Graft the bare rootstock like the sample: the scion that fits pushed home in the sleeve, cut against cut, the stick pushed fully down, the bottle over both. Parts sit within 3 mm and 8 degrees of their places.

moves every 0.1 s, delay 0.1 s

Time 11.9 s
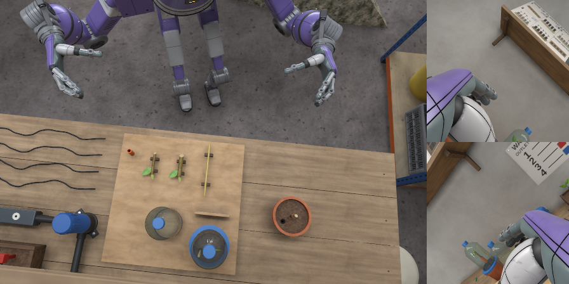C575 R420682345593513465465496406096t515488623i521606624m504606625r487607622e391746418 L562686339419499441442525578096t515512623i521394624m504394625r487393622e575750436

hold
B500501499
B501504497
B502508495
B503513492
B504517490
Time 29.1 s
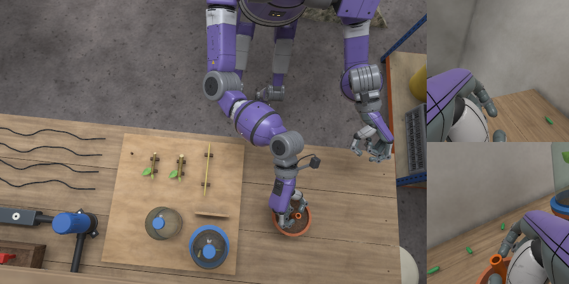C575 R562723253556564447432500427015t517525607i518567607m506544566r490542559e509720353 L608709292464557426410500544011t517471607i517435608m506456574r490460566e629746370

R500499501m500500506r500499505
R498497502m500501504r500499504
R494494504r500499504
R488488510m500500502
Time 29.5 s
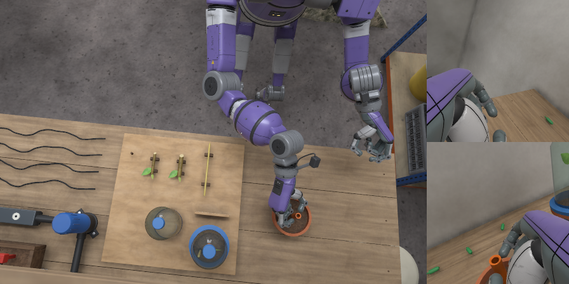C575 R561722253556564447432499427014t517527606i518567608m506544573r490541564e509720353 L608709292464557426410500544011t517471607i517435608m506456574r490460566e629746370

R482483516t501502500i500498500e480502502
R473484520502503500500t500502500m500500501e475502503
R466488522505505501500t500504499i500496499m500500498r500500498
R459497523507507501500t500499500i500499500m500500499r500499500
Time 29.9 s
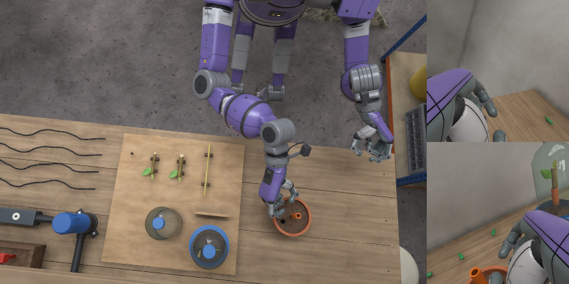C575 R552716260555565447430501429011t517528606i518566608m506544574r490540566e501721354 L608709292464557426410500544011t517471607i517435608m506456574r490460566e629746370

R454503523509509501500t500502499i500498499r500500499
R452507523510510502500t500500501i500500501m500500501r500500501
R453507523510511502500t500501500i500498500e475502508
R453508523510511501500i500501501m500500501e474501509
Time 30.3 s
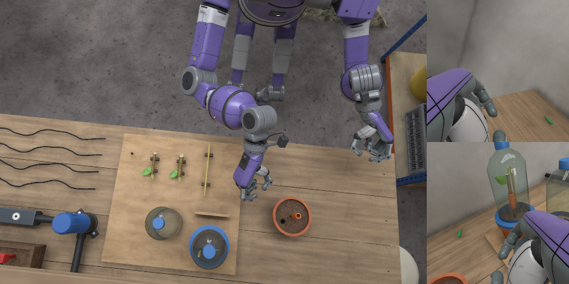C575 R533717270547572449421507439009t517530606i518564607m506543573r490540566e491723358 L608709292464557426410500545011t517471607i517435608m506456574r490460566e629746370

R452507522510511501500
R453507522510510502500i500501500
R453508523510510502500
R452508523510511502500
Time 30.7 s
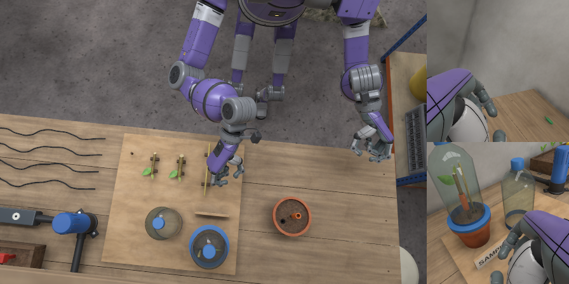C575 R513720280538579452413513453009t517530606i518565608m506543574r490540566e481724362 L608709292464557426410500545011t517471607i517435608m506456574r490460566e629746370

R451507522510511501500e477497512
R453507521510511501500e477496512
R453507522510511502500e476494513
R453508522510511502500e466485516
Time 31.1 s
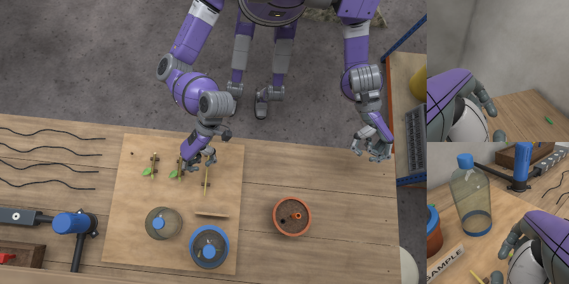C575 R492724290529586458406517470009t517530606i518564608m506543574r490540566e471724368 L608709292464557426410500544011t517471607i517435608m506456574r490460566e629746370

R452507522510511501500e459475519
R452507522510511501500e460472521
R452506523510510501500e466474522
R454507522510510501500e473479521
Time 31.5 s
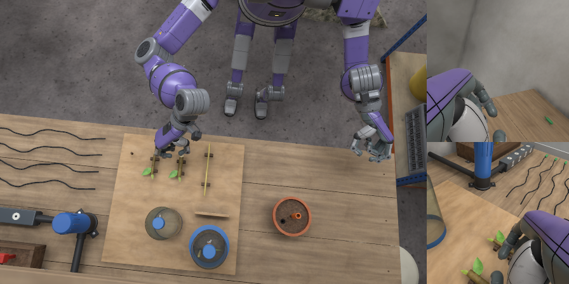C575 R472727300522592467403518488009t517530606i518564608m506543574r490540566e456716376 L607709292464557426410500545011t517471607i517435608m506456574r490460566e629746370

R454508521510510501500e478482520
R461512515511509501500e486486512
R470517509512507501500e494489503
R484525499514504501500e504495491
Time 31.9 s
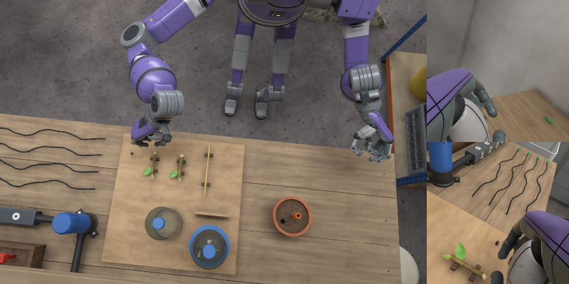C575 R454732308517596479402518504009t517530606i518564608m506543574r490540566e447708384 L607709292464557426410500544011t517471607i517435608m506456574r490460566e629746370

R495529491514502500500e513499480
R501525490512501499500e514500480
R502517493508500499500e510499486
R501508497e505499492
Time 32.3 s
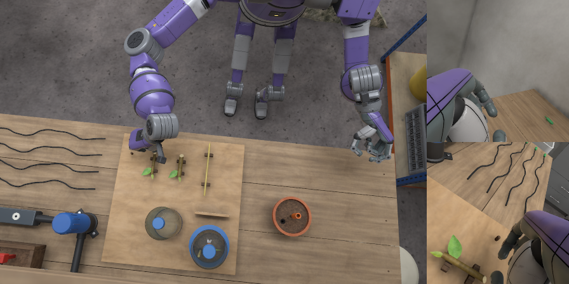C575 R451742306518598497402518510009t517530606i518564608m506543574r490540566e450707378 L608709292464557426410500544011t517471607i517435608m506456574r490460566e629746370

Re501499498
R500500500500500501500
hold
hold
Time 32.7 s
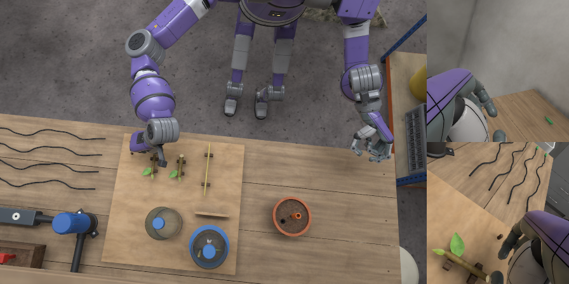C575 R452744306517599498402517510009t517530606i518564608m506543574r490540566e451706376 L608709292464557426410501544011t517471607i517435608m506456574r490460566e629746370

R501502500
R501506499e499499501
R502512499e498498501
R503515500e499501502
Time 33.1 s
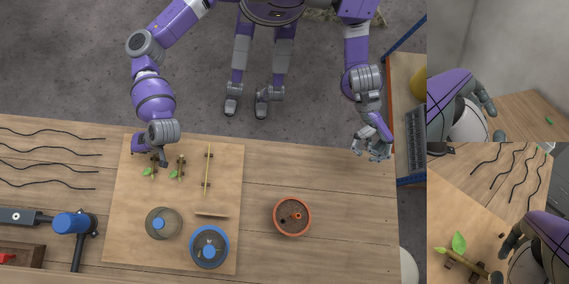C575 R452745306517599498402517510009t517530606i518564608m506543574r490540566e451706376 L608709292464557426410500544011t517471607i517435608m506456574r490460566e629746370

R503516500
R503514499
R502510500
R501506500
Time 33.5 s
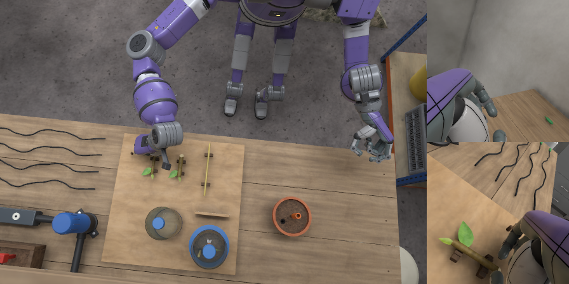C575 R453752306517599499402517510009t517530606i518564608m506543574r490540566e452707377 L608709292464557426410500544011t517471607i517435608m506456574r490460566e629746370

hold
hold
Rt500502500i500497500
Rt500504500i500495500
hold
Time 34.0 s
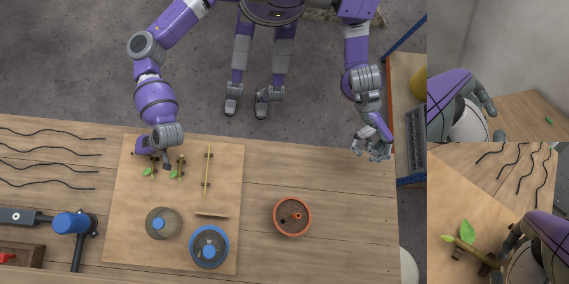C575 R453753306517599498402517510008t517530606i518563608m506543574r490540566e452708377 L608709292464557426410500544011t517471607i517435608m506456574r490460566e629746370

Rt500503500i501495500
Rt500502500i501495500
Ri501495500
Rt500502500i500495500
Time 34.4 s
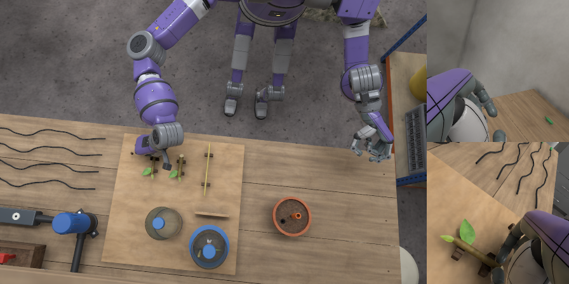C575 R453753306517599498402517510001t517534606i519557608m506543574r490540566e452708377 L608709292464557426410501544011t517471607i517435608m506456574r490460566e629746370

Rt500503501i500495500
Rt500499500i500499499
Rt501501499i501498498m500500499r500500499
Rt501503497i501496497m500500497r500500497
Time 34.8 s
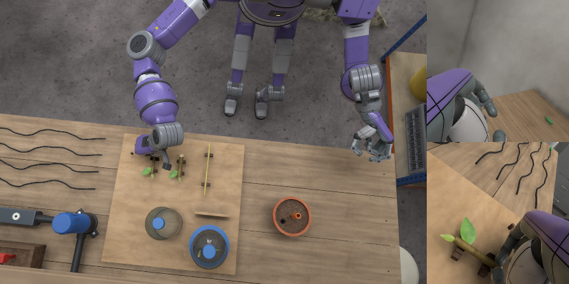C575 R453752306517599498402517510000t517535607i519555608m506543574r490540566e452708377 L608709292464557426410501544011t517471607i517435608m506456574r490460566e629746370

hold
Rt500505498m500500497r500500497
Ri501496498m500500497r500500497
Rm500500497
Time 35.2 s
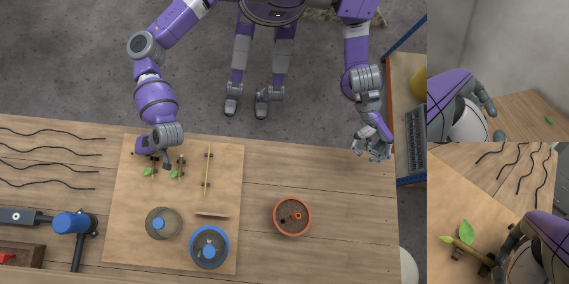C575 R453753306517599498402517510000t518535606i519554608m506543571r490540563e452708377 L608709292464557426410501544011t517471607i517435608m506456574r490460566e629746370

Rm500500497r500500497
hold
Ri500495498m500500497r500501497
R500496500
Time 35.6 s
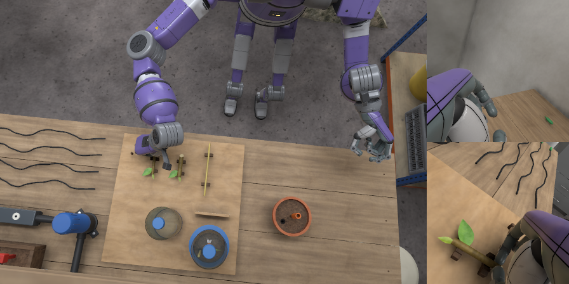C575 R453752306517599498402517510000t518536606i520554608m506543567r490540559e452708377 L608709292464557426410501544011t517471607i517435608m506456574r490460566e629746370

R501491500500500499500
R503484500499499498500m500501497r500501498 L499500500500500501500
R506479500497498496500 L497499500501501502500
R513478499494496492500t501503499i501497498r499501499e491487505 L491498499501505504500
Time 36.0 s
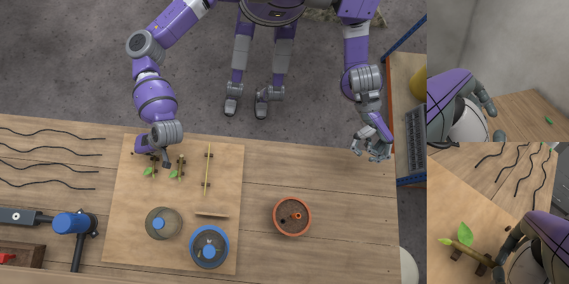C575 R454748306519598497402519509000t517536606i519554608m507544564r490542557e451707377 L607709292463557427410500545011t517471607i517435608m506456574r490460566e629746370

R519480499492495488500t500502499m500500501r500500501e489487508 L484497498502509507500
R523481499491494486500m500500503r500500503e489492512 L477495498503512510500
R524483499491493485500i500498499m500500504 L474494498503514511500
R524484499490492485500 L473495498503514512500
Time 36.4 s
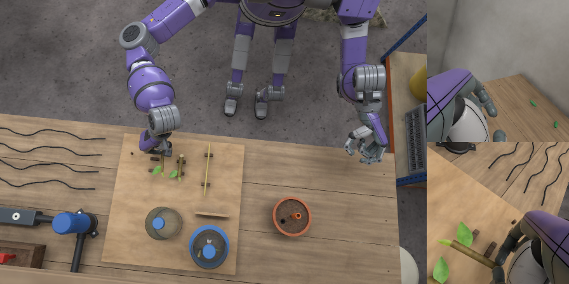C575 R463739305536593488407536498000t517535606i519554608m507544565r490542558e447703380 L599708292447555435418488556011t517471607i517435608m506456574r490460566e625745368

R524484499490492485500t500503499i500497499 L472495497503515512500
R525483499490493484500t500502499r500499501 L471495497503515512500e490496492
R525484499490493484500t501503499i501497498 L472495497503514512500e500494493
R525484498490493485500i501496498r500500499 L472495498504514512500e499495494
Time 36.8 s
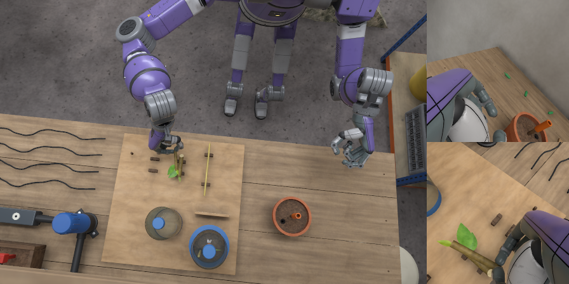C575 R475732304556580480418554482000t517535606i519554609m507544567r490542560e444703385 L586705291426546451435472571011t517471607i517435608m506456574r490460566e619744364

R525484498490492485500i501497498r500500499 L472495498504515513500e498495494
R525484498490492485500t500502499e499509508 L471495497503515513500e499496494
R525485498490493484500t500503498e500511507 L471496496503515513500e497497495
R526484498490493484500t500502499 L471495496503515513500e499495495
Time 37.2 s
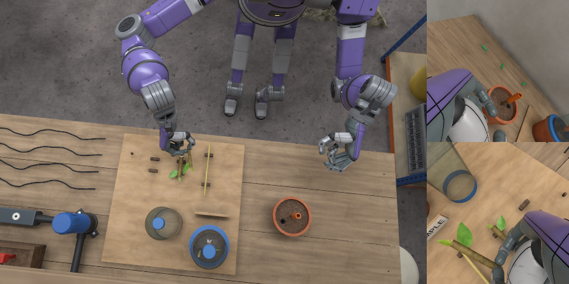C575 R486724303574563477434566465000t518535606i519554608m507544567r490542559e443706389 L573703291410533471458458581011t517471607i517435608m506456574r490460566e619742362

R525484498490493485500t500503498 L471495497503515512500e499495495
R525485498490492485500m500500499 L471496497503515512500e502494494
R526485497490492484500t500503499 L470496497504515512500e497495494
R526485497490493485500 L471496497503514512500e493495494
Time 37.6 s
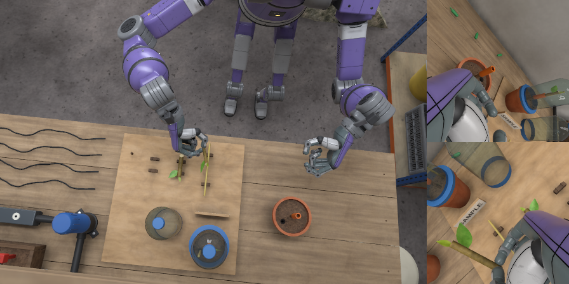C575 R498716302589541478454572448000t517535606i519554608m507544567r490541559e444710391 L560700291402517494486449585011t517471607i517435608m506456574r490460566e618740359

R526485497490493485500t500504499i500496498m500500499r500501499 L470496497503514512500e496494494
R526486498490493485500m500500498 L470496496503515512500e501492492
R525485497490493485500t501505498r500501498 L470497496503514512500e497492491
R526485497490493485500t501504498m500500498 L470497498503513512500e494492491
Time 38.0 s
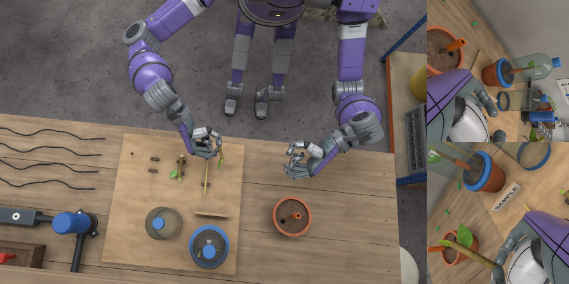C575 R509709301597518483476571434000t517535606i519554608m507544565r490542558e446715391 L547698290401499516514444582011t517471607i517435608m506456574r490460566e617737356

R527485497490493484500t501503498 L469496499503512511500e495490491
R526485497490493485500t501504498 L473496501502508507500e498490492
R525486497491493486500i501497498m500500501r500500501 L475497504501504503500e499493494
R518490498493495490500t500502499i500498498m500500502 L482498504500501501500e501495496
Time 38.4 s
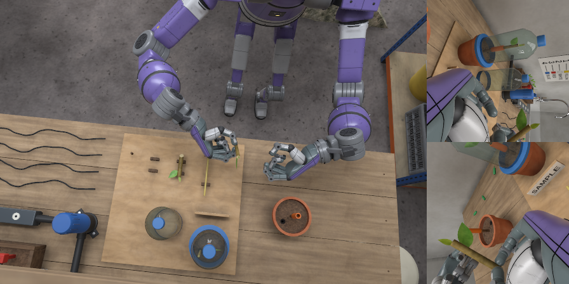C575 R521702300600494493498563422000t518535606i519554608m507544564r490543557e452723388 L535695291406485530533444576011t517471607i517435608m506456574r490460566e614733352

R511494498495497493500m500500503r500499502 L489498504e502497498
R505497499r500499502 L495499502e502498499
Rm500500502r500499502
hold
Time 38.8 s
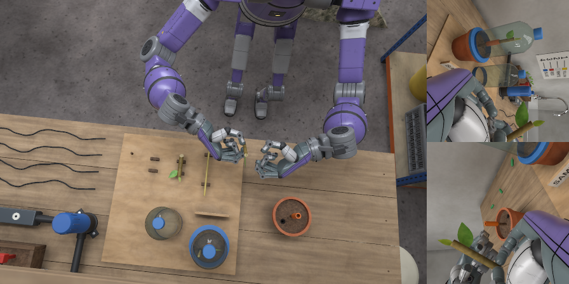C575 R525699299599486498506558419000t517535606i519554608m507544566r490542559e457727385 L530695292406485531534445576011t517471607i517435608m506456574r490460566e615732351

R500500500
L500500500
L497499502
L493499503500499499500
L488498505500497498500
L484497507500497498500
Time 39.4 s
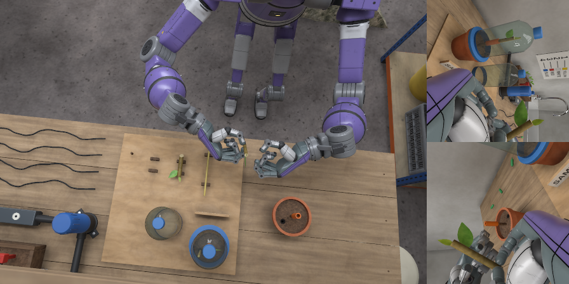C575 R525699299599486497506558419000t517535606i519554608m507544567r490541560e457727385 L529694293406485530533445576011t517471607i517435608m506456574r490460566e615731351

L483497507500498498500e499497497
L485498506500498499500e504494496
L490499503e503495497
L494499502
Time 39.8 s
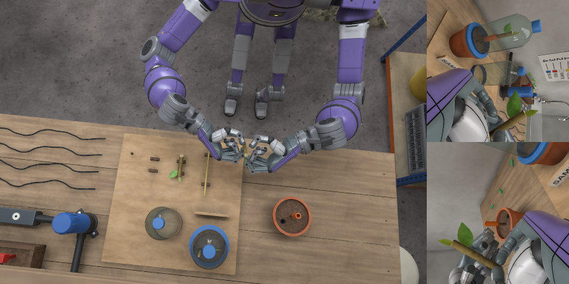C575 R525699299599486497506558419000t517535606i519554608m507544567r490541560e457727385 L522693295404488526529444578011t517471607i517435608m506456574r490460566e614730350

L497500501
hold
hold
Lt500497500i500503500
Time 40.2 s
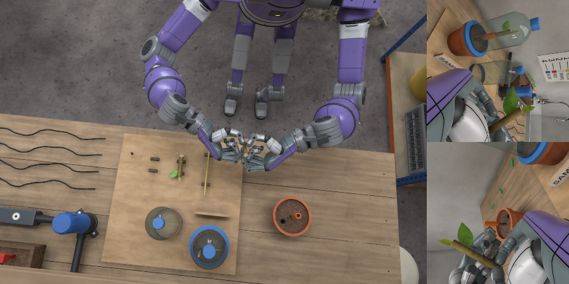C575 R525699299599486497506558419000t517535606i519554608m507544567r490541560e457727385 L521693296404488526528444578011t517471607i517435608m506456574r490460566e614730350

Lt500495500i500505500
Li501505500
Li501505500
Lt500498500i501505500
Li500505500
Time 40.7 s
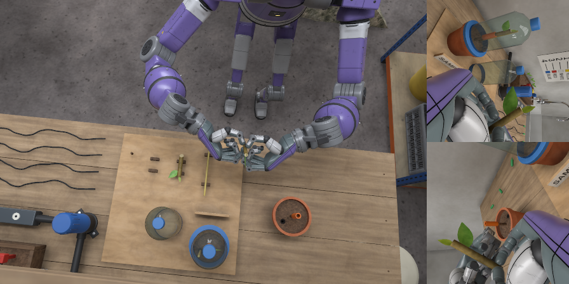C575 R525699299599486497506558419000t517535606i519554608m507544567r490541560e457727385 L521693296404488526528444578004t517467607i518440608m506456574r490460566e614730350

Lt500498500i500505500
Lt500497500i500505500
Lt500497500i501505500
Lt500500499i500501499
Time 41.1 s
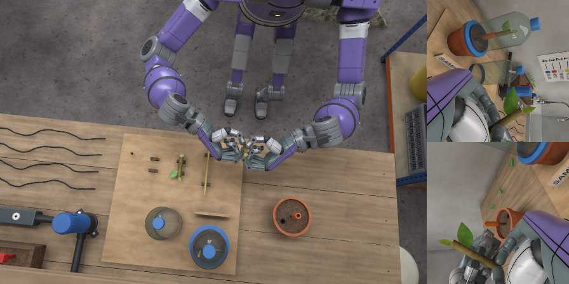C575 R525699299599486497506558419000t517535606i519554608m507544567r490541560e457727385 L521693296404488526528444578000t517465607i519445608m506456574r490460566e614730350

Lt501498497i501503497m500500498r500500498
Lt501496496i501504496m500500497r500500497
Lt501496498m500500497
Lt500495499i500505498m500500497r500500497
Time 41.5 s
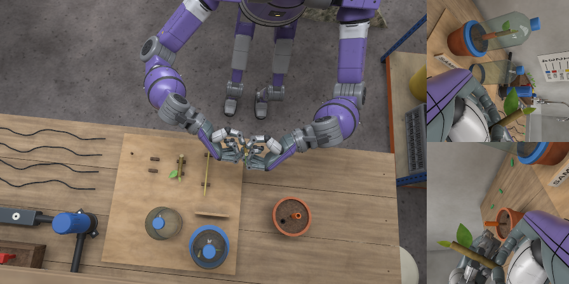C575 R525699299599486497506558419000t517535606i519554608m507544567r490541560e457727385 L521693296404488526528444578000t518465606i519446608m506456572r490460564e614730350

Lm500500497r500500497
Li501505498m500500497
Lm500500497r500500497
Ri500498499m500500501
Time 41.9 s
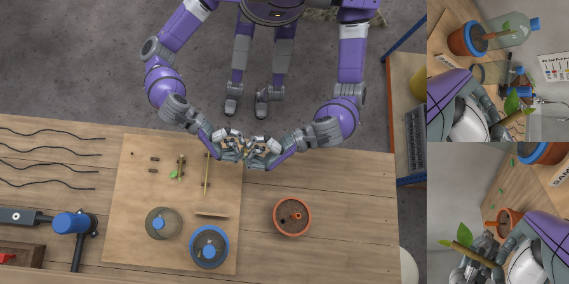C575 R525699299599486497506558419000t517535606i519554608m507544567r490541560e457727385 L521693296404488526528444578000t517464606i519446608m506456569r490460561e614730350

Rt500501500i500499500m500500501 Li501505497m500500497r500499497
Rt500499500i500501500m500500499
Rt500498500m500500499 Lm500500497r500499498
Rt500498500i500502500
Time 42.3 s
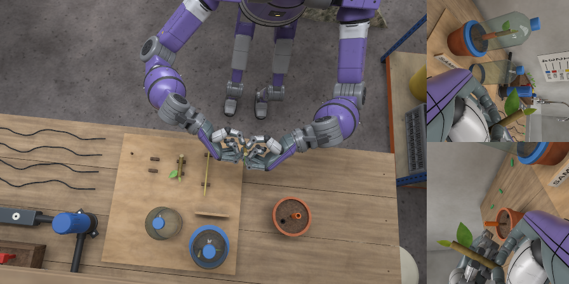C575 R525699299599486497506558419000t517535606i519554608m507544568r490541560e457727385 L521693296404488526528444578000t517464607i519446608m506456566r490459558e614730350

Rt500497500i500503500
Rt500494501i499508500m500500501r500500501 Lm500499499r500499499
Ri499508500m500499504r500499503
Rt500498500m500500505r500499505
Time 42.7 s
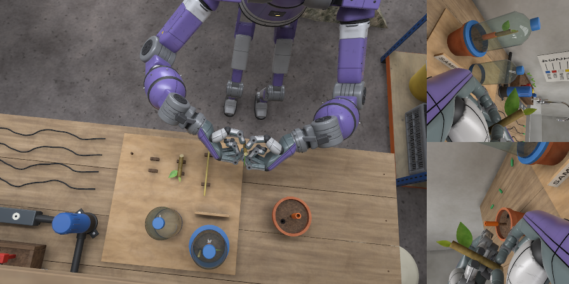C575 R525699299599486497506558419005t517531606i519558608m507544567r490541560e457727385 L521693296404488526528444578000t517464607i519446608m506456564r490459557e614730350

Rm499500505
Rm499500504r500500503
R495501500
R489501500r500500501 L501501499
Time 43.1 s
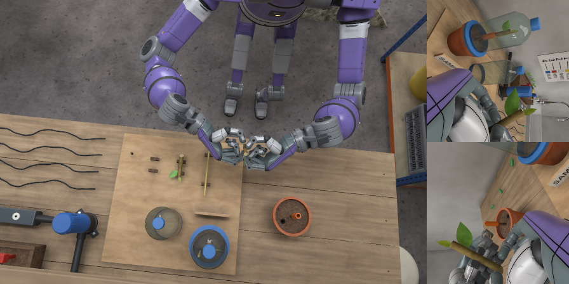C575 R525699299599486497506558419010t517529606i518564608m506544573r490540565e457727385 L521693296404488526528444578000t517464607i519446608m506455563r490458556e614730350

R481503501 L505501498500499499500
R477504501 L510501496499497499500
R479503501 L515501492497493498500
R485502500 L518502488496489497500
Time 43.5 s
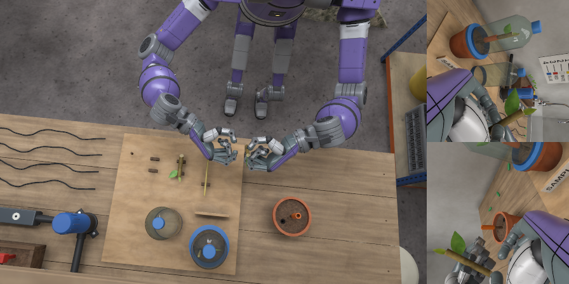C575 R518700300599486497506558419009t517529606i518564608m506543574r490540566e455727388 L523694295404489524526444579000t517464607i519446608m506455563r490458556e615730350

R493501500 L518502486495485497500
L517502485494483497500
R500500500 L515502485493482496500
L515501485493483496500
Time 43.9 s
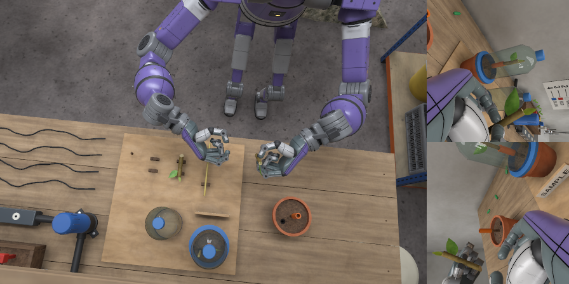C575 R514701300599486497506558419009t517529606i518564608m506543574r490540566e454727389 L530695289400494505507449586000t517464607i519446608m506455563r490458556e620732352

L515502485494483496500
L515502485494482496500
L514502485493481496500
L514502485493481496500
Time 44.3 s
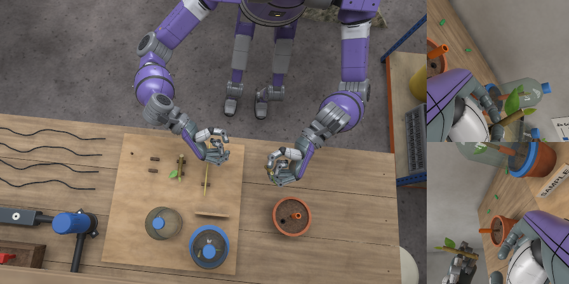C575 R514701300599486497506558419009t517529606i518564608m506543574r490540566e454727389 L537696281402500480482458589000t517464607i519446608m506455563r490458556e620734354

L514503484494482496500
L514503484494482496500
L514503484493482496500e487506504
L513503484493482496500e493502501
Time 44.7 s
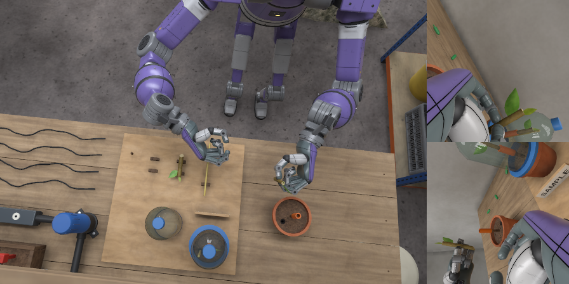C575 R514701300599486497506558419009t517529606i518564608m506543574r490540566e454727389 L543697273411502455457469584000t517464607i519446608m506455563r490458556e615738356

L513503484493482496500e496499498
L514503484494481496500e497497496
L513503485494481496500e495495495
L513503484493482496500e490497497
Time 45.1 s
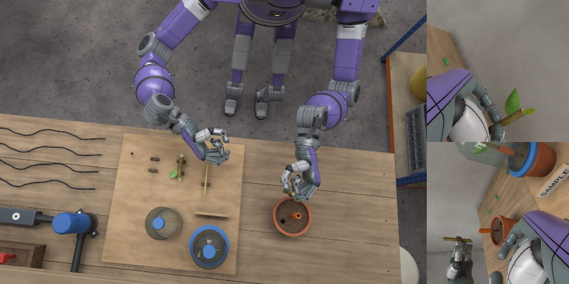C575 R514701300599486497506558419009t517529606i518564608m506543574r490540566e454727389 L550698266426502433434480573000t517464606i519446608m506455563r490458556e613738356

L513503483493482496500e485500498
L513504483493482496500
L512504484494483496500
L512505485494483496500
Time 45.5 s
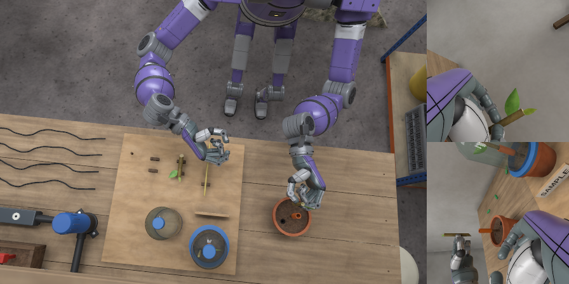C575 R514701300599486497506558419009t517529606i518564608m506543574r490540566e454727389 L556699258446498416416491554000t517464606i519446608m506455563r490458556e608737355

L509509489495487497500
L506513493497491498500
L503514496
L501511498t502496498i501505496r500499500
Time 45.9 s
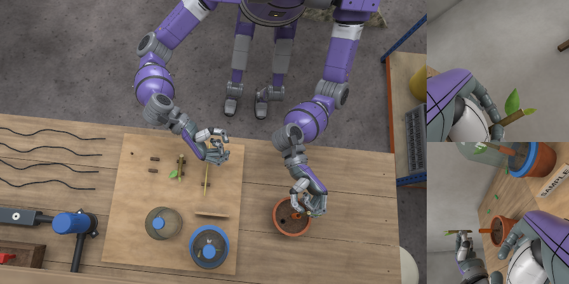C575 R514701300599486497506558419009t517529606i518564608m506543574r490540566e454727389 L560703253462494408407498538000t517464606i519446608m506455563r490458556e602736355

hold
L500502500
hold
hold
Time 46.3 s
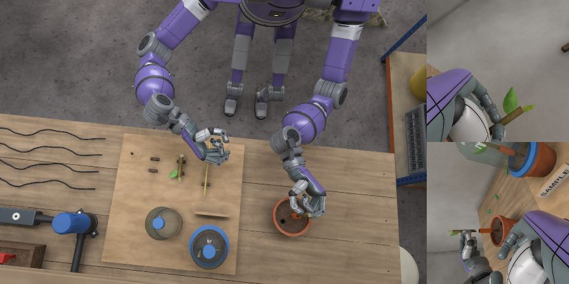C575 R514701300599486497506558419009t517529606i518564608m506543574r490540566e454727389 L561705252463494407407498537000t519464606i519446608m506455563r490457556e602737355

L500502500499500498500
L500504499498500496500
L501506499497500494500e508499500
L501508499497501494500
